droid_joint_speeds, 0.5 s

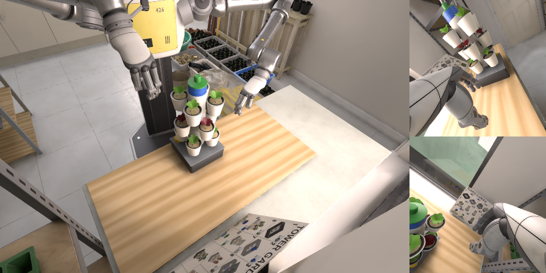R joints 116 67 -93 124 83 -64 74, 607 -116 435, 0 0 -100, 98 21 0, 27, tips 15 29 134, 25 72 136, 7 72 136, -11 44 71. L joints 40 92 -62 134 83 -21 -7, 497 284 146, 11 -17 -98, -52 83 -20, 68, tips 12 -9 134, 26 -93 136, 7 -93 135, -11 -44 71. Torso joints 700. Camera 1094 -166 795, -59 27 -76, 38 92 3

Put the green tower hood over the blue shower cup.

[-0.07, 0.23, -0.05, -0.08, 0.05, 0.09, -0.33, 0.74, 0.000, 0.000, 0.000, 0.000, 0.000, 0.000, 0.000, 0.000, 0.000, 0.000, 0.000, 0.000, 0.00, 0.00, 0.00, 0.00, 0.00, 0.00, 0.00, 0.35, 0.000, 0.000, 0.000, 0.000, 0.000, 0.000, 0.000, 0.000, 0.000, 0.000, 0.000, 0.000, 0.002]
